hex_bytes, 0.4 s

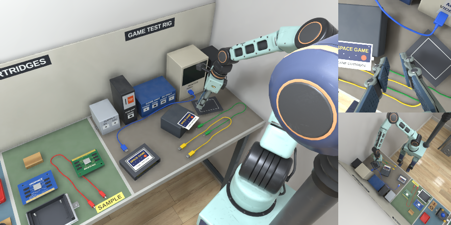R 171 852 857, -26 96 6, 25 0 97, 25. Base. Camera 965, 2 73 68, 100 -3 0

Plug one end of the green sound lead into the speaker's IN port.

77371577E9C586B244CEF800800800
